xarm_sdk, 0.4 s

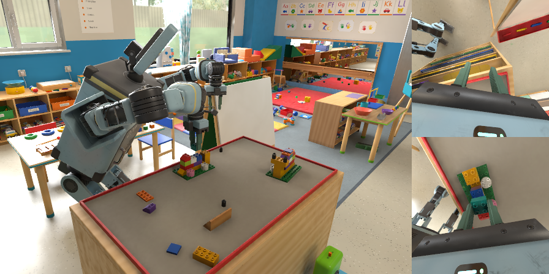R 418 -126 122, 2 0 -100, 73 -68 1, 30. L 450 292 165, 0 -1 -100, 93 38 0, 42. Base. Camera 595 -1167 598, -12 92 -38, 99 14 2
right.set_servo_cartesian([418.1, -126.4, 122.0, 179.5, -0.7, 47.1])
right.set_gripper_position(235)
left.set_servo_cartesian([450.4, 291.7, 165.1, 180.0, 0.4, 112.2])
left.set_gripper_position(328)
base.move(0.0, 0.0, 0.0)

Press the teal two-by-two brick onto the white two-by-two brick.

right.set_servo_cartesian([401.9, -141.4, 117.0, 180.0, -0.3, 51.8])
right.set_gripper_position(1)
left.set_servo_cartesian([450.5, 291.6, 165.0, 179.9, 0.3, 112.2])
base.move(0.0, 0.2, 0.0)
